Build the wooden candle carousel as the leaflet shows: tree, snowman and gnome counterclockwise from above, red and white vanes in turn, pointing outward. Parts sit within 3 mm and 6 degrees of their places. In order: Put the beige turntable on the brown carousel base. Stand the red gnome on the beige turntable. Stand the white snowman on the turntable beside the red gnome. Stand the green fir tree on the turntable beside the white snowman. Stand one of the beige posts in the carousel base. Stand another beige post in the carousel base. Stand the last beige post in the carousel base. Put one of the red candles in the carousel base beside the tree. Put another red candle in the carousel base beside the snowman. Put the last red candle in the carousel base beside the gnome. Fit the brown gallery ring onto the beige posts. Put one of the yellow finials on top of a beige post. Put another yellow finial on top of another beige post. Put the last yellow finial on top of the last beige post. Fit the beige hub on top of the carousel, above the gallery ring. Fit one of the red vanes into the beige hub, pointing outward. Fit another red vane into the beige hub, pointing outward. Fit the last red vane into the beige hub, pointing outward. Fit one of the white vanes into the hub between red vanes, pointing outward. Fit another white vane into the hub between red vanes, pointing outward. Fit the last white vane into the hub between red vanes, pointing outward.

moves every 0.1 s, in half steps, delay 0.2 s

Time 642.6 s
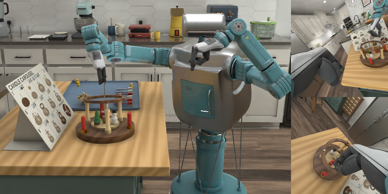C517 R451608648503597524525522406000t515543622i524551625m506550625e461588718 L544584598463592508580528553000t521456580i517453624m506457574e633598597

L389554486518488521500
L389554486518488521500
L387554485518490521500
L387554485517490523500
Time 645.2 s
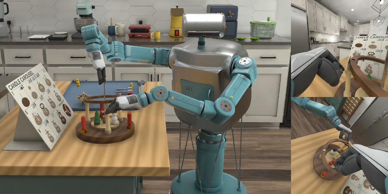C517 R451608648503597524525522406000t515542623i524550626m506550625e461588718 L462628599424561522552535578000t521456580i517453624m506457574e580632615

L499500506
L499500506
L502498505
L502498505
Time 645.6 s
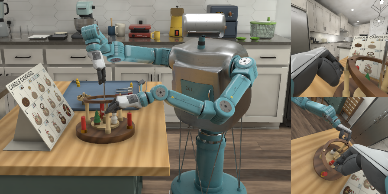C517 R451608648503597524525522406000t515542623i524550626m506550625e461588718 L462628600424561522552536578000t521456580i517453624m506457574e580633615

L500498504
L500500504
L500500504
L500500504
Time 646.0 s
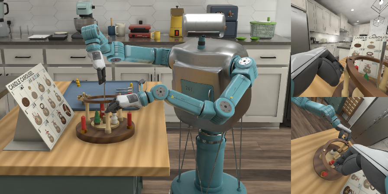C517 R451608648503597524525522406000t515542623i524550626m506550625e461588718 L463628601424561522552536578000t521456580i517453624m506457574e580633616

L499498502
hold
hold
R498498503
